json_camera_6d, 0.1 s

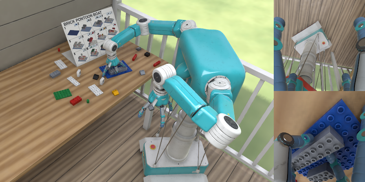R -151 -134 1749, 4 65 76, -53 -63 57, 31, tips 0 -21 122, 83 0 118, 0 23 122, -81 0 120. L 81 92 1133, -10 72 68, -94 16 -31, 126, tips 0 73 123, 73 0 123, 0 -73 123, -73 0 123. Base. Camera 1134, 10 -72 -68
{"right": {"position": [-0.151, -0.134, 1.749], "rotation": [-0.849, 0.424, -0.315, -0.526, -0.628, 0.573], "gripper": 0.031, "thumb": [0.000, -0.021, 0.122], "index": [0.083, 0.000, 0.118], "middle": [0.000, 0.023, 0.122], "ring": [-0.081, 0.000, 0.120]}, "left": {"position": [0.081, 0.092, 1.133], "rotation": [0.328, 0.673, -0.663, -0.939, 0.156, -0.305], "gripper": 0.126, "thumb": [0.000, 0.073, 0.123], "index": [0.073, 0.000, 0.123], "middle": [0.000, -0.073, 0.123], "ring": [-0.073, 0.000, 0.123]}, "base": [0.000, 0.000, 0.000]}

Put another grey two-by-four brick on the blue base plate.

{"right": {"position": [-0.151, -0.142, 1.741], "rotation": [-0.849, 0.423, -0.315, -0.526, -0.628, 0.574], "gripper": 0.052, "thumb": [0.000, -0.037, 0.123], "index": [0.090, 0.000, 0.113], "middle": [0.000, 0.036, 0.123], "ring": [-0.087, 0.000, 0.116]}, "left": {"position": [0.082, 0.092, 1.133], "rotation": [0.328, 0.673, -0.663, -0.939, 0.156, -0.305], "gripper": 0.126, "thumb": [0.000, 0.073, 0.123], "index": [0.073, 0.000, 0.123], "middle": [0.000, -0.073, 0.123], "ring": [-0.073, 0.000, 0.123]}, "base": [0.000, 0.000, 0.000]}
